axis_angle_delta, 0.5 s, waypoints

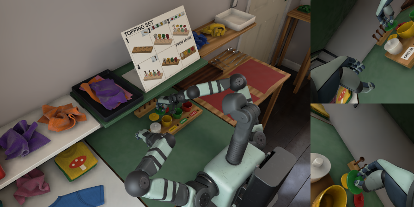R 574 -58 114, 20 7 -98, 94 27 21, 9, tips 13 28 104, 17 49 105, 3 50 105, -10 44 102. L 447 169 134, 25 -3 -97, -96 9 -26, 45, tips 13 -11 105, 18 -68 105, 3 -68 105, -10 -69 102. Base. Camera -198 677 1165, 54 -49 -69, -68 -74 -1

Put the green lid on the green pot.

right position: -3.4 -5.7 -0.2; rotation: -0.24 0.80 -0.55 5.9; gripper: 0.0; thumb: 0.0 1.0 -0.3; index: 0.0 -0.7 -0.2; middle: 0.0 -0.4 -0.1; ring: 0.0 0.1 0.0
left position: 0.0 0.0 0.0; gripper: 4.4; thumb: 0.0 0.1 0.0; index: 0.0 0.0 0.0; middle: 0.0 -0.1 0.0; ring: 0.0 0.0 0.0
base: 0.0 0.0 0.0
